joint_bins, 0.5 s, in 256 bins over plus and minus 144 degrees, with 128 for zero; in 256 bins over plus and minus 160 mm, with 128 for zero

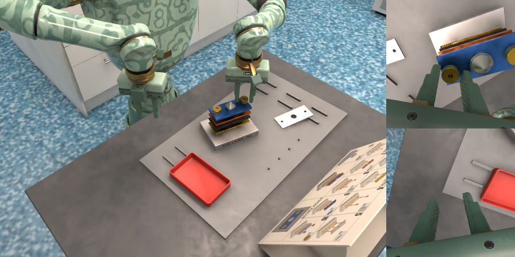R joints 122 42 -123 110 129 -84 128, 447 -211 1051, 0 0 -100, 70 72 0, 36. L joints 76 13 -65 80 116 -134 -111, 519 60 1015, 1 1 -100, -64 -77 -1, 30. Torso joints 369. Base. Camera 1038 -434 1668, -57 35 -74, 54 84 -2

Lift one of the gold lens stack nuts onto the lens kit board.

128 128 128 128 128 128 128 83 129 129 126 128 128 130 137 46 128 128 128 128
